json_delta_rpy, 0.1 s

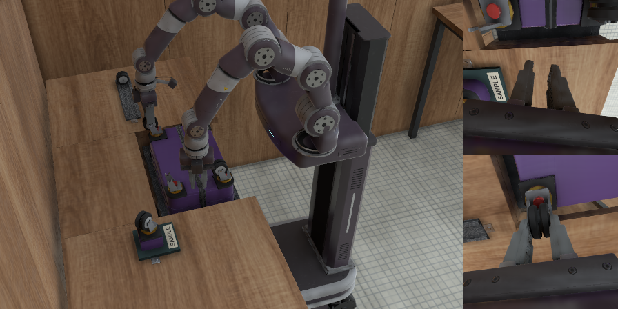R 494 -195 108, 2 0 -100, -2 100 0, 27. L 411 168 111, 0 -1 -100, -97 22 0, 22. Base. Camera 643 1355 1273, -20 -72 -66, -96 28 -1

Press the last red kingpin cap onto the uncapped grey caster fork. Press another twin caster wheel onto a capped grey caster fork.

{"right": {"grip": 0.00}, "left": {"position": {"x": -11.6, "y": 19.7, "z": 0.5}, "rotation": {"roll": -0.2, "pitch": -0.3, "yaw": -3.4}}}
